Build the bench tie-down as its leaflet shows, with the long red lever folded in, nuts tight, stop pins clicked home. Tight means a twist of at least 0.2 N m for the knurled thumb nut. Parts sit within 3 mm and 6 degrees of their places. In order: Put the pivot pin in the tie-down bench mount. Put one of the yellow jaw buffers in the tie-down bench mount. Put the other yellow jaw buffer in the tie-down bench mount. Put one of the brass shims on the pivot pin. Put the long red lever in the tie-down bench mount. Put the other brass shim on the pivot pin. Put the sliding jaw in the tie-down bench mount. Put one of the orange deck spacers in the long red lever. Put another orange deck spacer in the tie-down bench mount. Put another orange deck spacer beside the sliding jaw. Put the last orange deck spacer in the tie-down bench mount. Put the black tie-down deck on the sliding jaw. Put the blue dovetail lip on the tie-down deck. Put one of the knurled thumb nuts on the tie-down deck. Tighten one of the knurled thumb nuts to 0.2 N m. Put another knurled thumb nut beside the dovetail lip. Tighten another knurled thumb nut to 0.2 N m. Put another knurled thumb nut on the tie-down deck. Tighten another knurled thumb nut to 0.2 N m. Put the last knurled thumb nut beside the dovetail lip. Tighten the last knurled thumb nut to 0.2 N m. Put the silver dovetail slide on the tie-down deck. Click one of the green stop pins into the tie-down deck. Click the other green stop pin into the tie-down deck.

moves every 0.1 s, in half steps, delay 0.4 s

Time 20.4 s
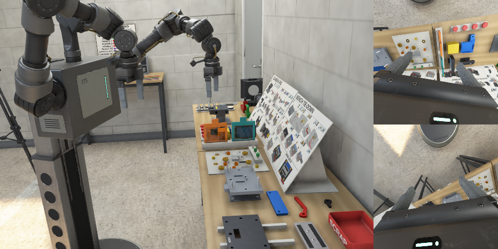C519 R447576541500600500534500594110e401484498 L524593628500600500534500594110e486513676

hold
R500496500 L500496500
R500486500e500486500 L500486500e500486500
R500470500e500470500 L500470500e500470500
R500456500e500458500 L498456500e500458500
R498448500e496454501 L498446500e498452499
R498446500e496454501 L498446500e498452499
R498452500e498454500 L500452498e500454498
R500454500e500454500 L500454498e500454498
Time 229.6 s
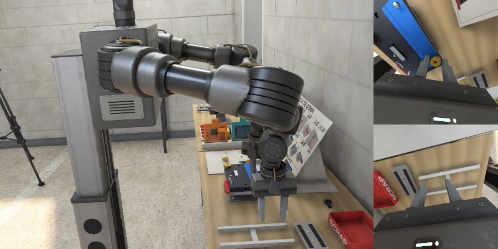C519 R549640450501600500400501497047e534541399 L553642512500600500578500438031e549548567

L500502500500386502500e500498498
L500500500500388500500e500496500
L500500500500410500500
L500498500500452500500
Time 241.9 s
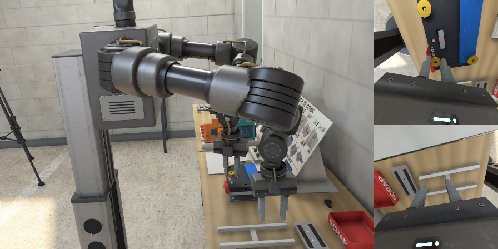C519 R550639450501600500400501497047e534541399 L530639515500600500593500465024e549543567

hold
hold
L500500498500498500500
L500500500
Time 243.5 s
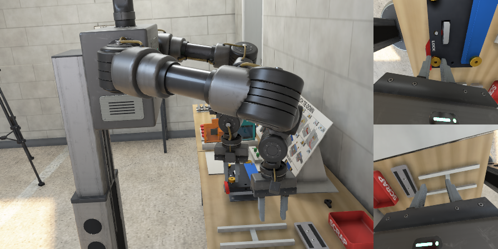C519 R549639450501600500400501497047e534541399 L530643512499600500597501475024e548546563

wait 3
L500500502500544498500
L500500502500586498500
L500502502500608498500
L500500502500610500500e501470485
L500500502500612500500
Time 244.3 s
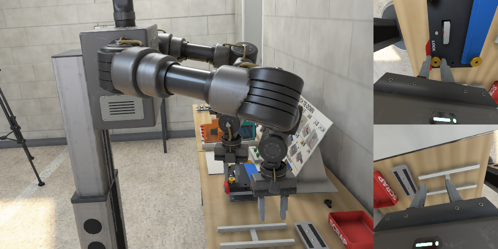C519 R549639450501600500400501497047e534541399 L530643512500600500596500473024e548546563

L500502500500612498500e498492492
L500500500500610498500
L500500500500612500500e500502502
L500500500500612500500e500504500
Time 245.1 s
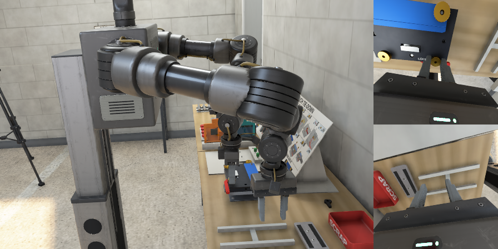C519 R549640450501600500400501497047e534541399 L530643512500600500479500402024e548540559

L500500500500612500500
L500500500500612500500e501504504
L500500500500612500500e501502504
L500502500500612500500e500500502
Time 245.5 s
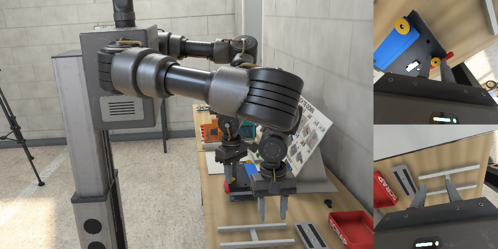C519 R549639450501600500400501497047e534541399 L530643512500600500417500444024e548540559

L498502500500612500500e500502502
L498502500500612500500
L498500500500612500500e499510504
L498500500500614500500
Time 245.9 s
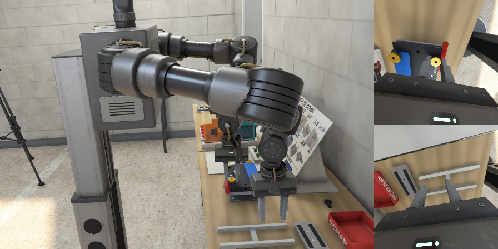C519 R549639450501600500400501497047e534541399 L530643512500600500402500518024e548540560

L498502500500612500500
L498500500500612500500
L498500500500606500500
L498500500500570500500
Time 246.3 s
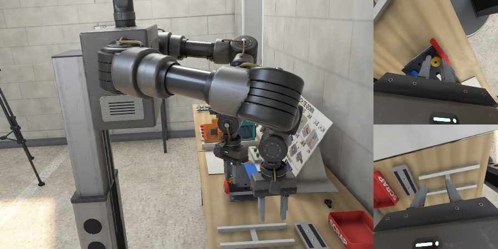C519 R550639449501600500400501497047e534541399 L530643512500600500442500582024e548540560

hold
hold
hold
hold
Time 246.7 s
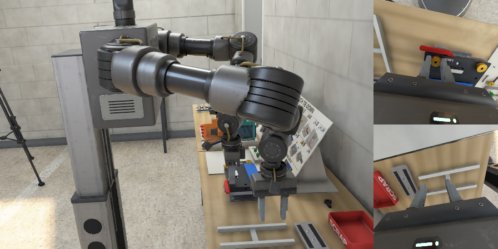C519 R550640449501600500400501497047e534541399 L530643512500600500512500599024e548537558

L498500500500500500510
L498500500500500500508
hold
L500500502
L502500501500476500500
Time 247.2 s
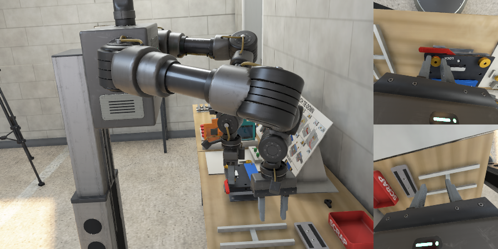C519 R550639450501600500400501497047e534541399 L530643512500600500517500598024e547536557

L502500500500434500500
L500500500500402500500
L500500500500390500500
L500500500500388500500
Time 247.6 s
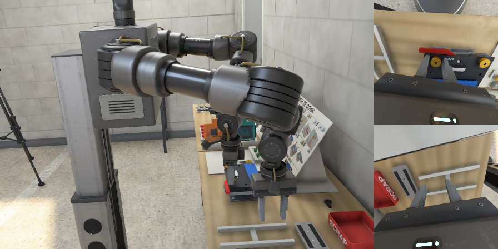C519 R549639450501600500400501497047e534541399 L529643512500600500518500598032e547536557

L500500500500388500500
L500500500500386500500
L500500500500386500500
L500500500500386500500
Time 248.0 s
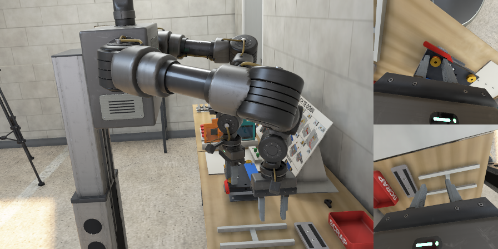C519 R550639450501600500400501497047e534541399 L530643512500600500461500592032e548540560

L500500500500386500500
L500500500500388500500e500504500
L500500500500386500500
L500500500500388500500e501494498
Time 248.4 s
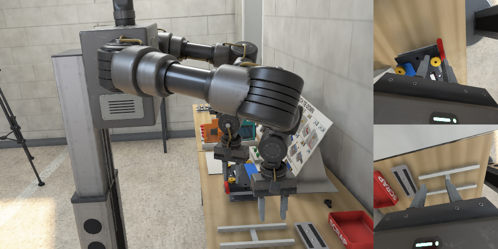C519 R550639450501600500400501497047e534541399 L530643512500600500408500538032e548546563

L500500500500386500500e501492496
L500500502502386500500
L498500500500386500500e500498498
L500500500500386500500
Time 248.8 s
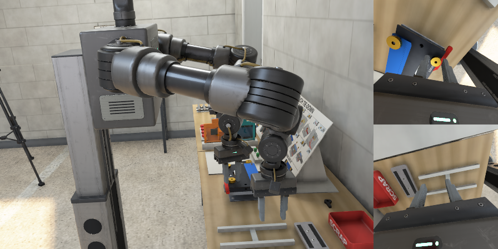C519 R549640450501600500400501497047e534541399 L530643512500600500408500462032e548549564

L500500502500388500500e500498500
L498500500500386500500e499498496
L500498500500388500500
L500500500500386500500e500500498
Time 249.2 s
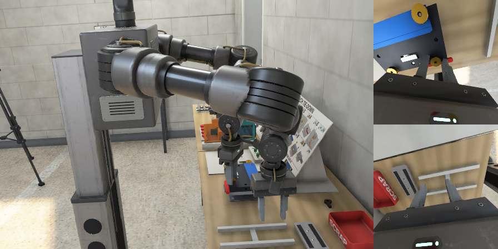C519 R549639450501600500400501497047e534541399 L530643512500600500462500407032e548549564

L500502502500386500500e501496498
L500500502500386500500
L498498500500388502500e500498498
L498498500500388502500
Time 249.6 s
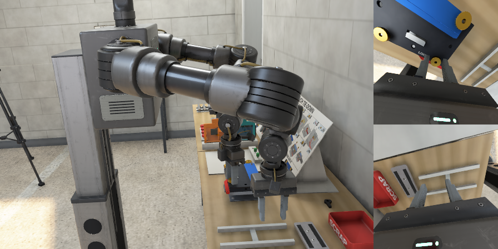C519 R550639450501600500400501497047e534541399 L530643512500600500538500408032e548549564

L500500500500386500500e501488494
L498502500500410500500
L502498500500452500500
L500500500
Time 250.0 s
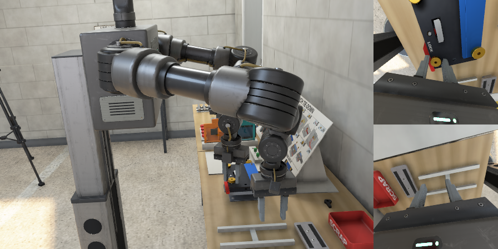C519 R549639450501600500400501497047e534541399 L530643512500600500592500462032e548549564

hold
hold
L498500500500500500468
hold
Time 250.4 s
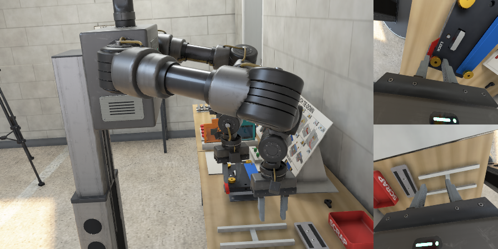C519 R549640450501600500400501497047e534541399 L530643512500600500598500521032e548548564

hold
hold
L500500500500508500500e501488494
L500500500500544500500e500484492
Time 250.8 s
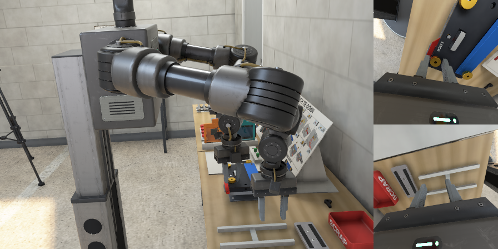C519 R550639450501600500400501497047e534541399 L530643512500600500598500522029e548548564

L500500500500582500500
L500500500500604500500
L500500500500610500500e500472482
L500500500500612500500
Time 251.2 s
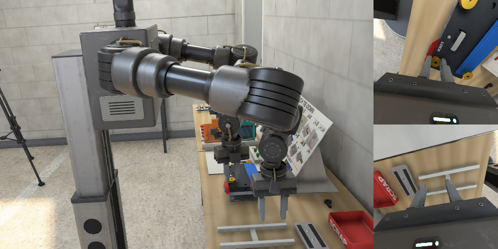C519 R550639450501600500400501497047e534541399 L530643512500600500598500520022e548548563

L500500500500612500500
L500500500500612500500e499496494
L498500500500610500500
L498500500500610500500e501506504
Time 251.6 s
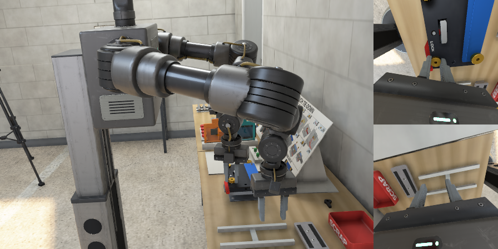C519 R549640450501600500400501497047e534541399 L530643512500600500591500458022e548543561

L498500500500612500500
L498500500500612500500e501504504
L498500500500612500500e500500502
L498500500500610500500
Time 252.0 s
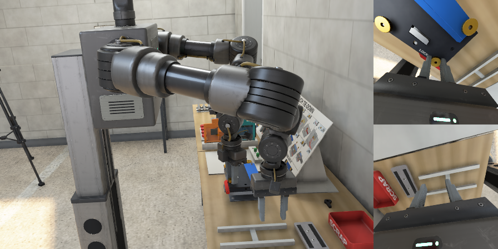C519 R550639450501600500400501497047e534541399 L530643512500600500536500407022e548540560

L498500500500610500500e500500502
L499500502500610500500
L499500502500610500500e502504508
L499500502500612500500e501504506
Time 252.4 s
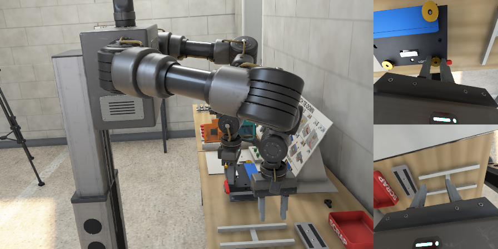C519 R550639449501600500400501497047e534541399 L530643512500600500460500408022e548541560

L499500502500610500500
L500500502500612500500e500500502
L500500502500610500500
L500500502500610500500e502508508
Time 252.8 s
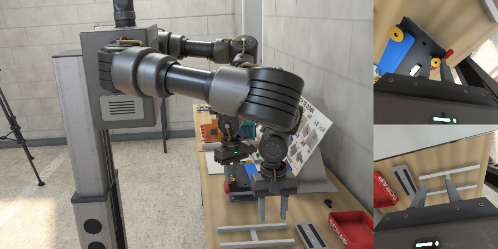C519 R550640449501600500400501497047e534541399 L530643512500600500408500461022e548540559

L500500502500610500500
L500500502500610500500e500498500
L500500502500612500500e500500502
L500500502500612500500
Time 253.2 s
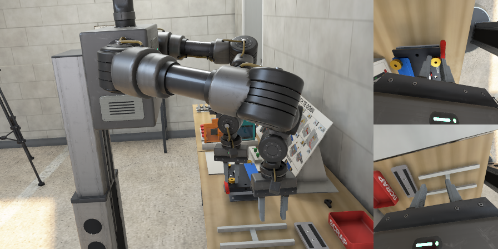C519 R549639449501600500400501497047e534541399 L530643512500600500407500536022e548540559

L500500502500604500500
L500500502500568500500
L500500502500530500500
hold
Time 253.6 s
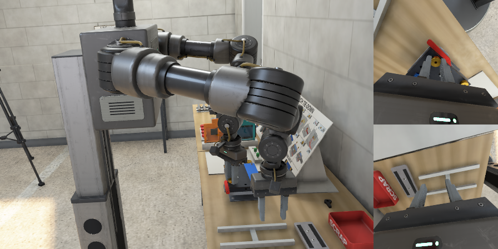C519 R550639449501600500400501497047e534541399 L530643512500600500457500591022e548540560

hold
hold
L500500502500500500510
L500500502500500500509
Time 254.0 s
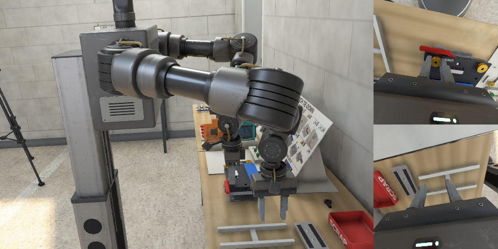C519 R549639449501600500400501497047e534541399 L530643512500600500506500600022e548538558

hold
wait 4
L500498498
L500498498500476500500
L500500498500434500500
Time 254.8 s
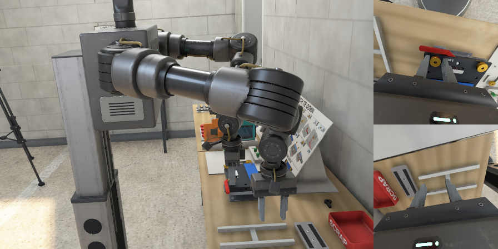C519 R549639450501600500400501497047e534541399 L530643512500600500506500600031e548538558

L500500500500400500500
L500500500500388500500
L500500500500386500500
L498500500500388500500
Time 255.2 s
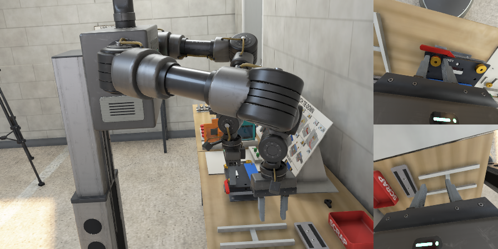C519 R549639449501600500400501497047e534541399 L530643512500600500495500600031e548538558

L500500500500388500500
L500500500500388500500
L500500500500386500500e497518507
L500500500500386500500e498504500
